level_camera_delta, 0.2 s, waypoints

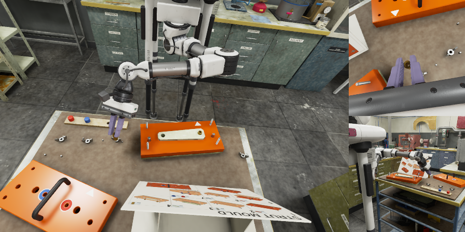R -165 531 356, -20 77 -60, -95 0 32, 14. Base. Camera 649, 7 76 65, 100 -10 0

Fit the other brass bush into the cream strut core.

R558493512500497500486 B500500500
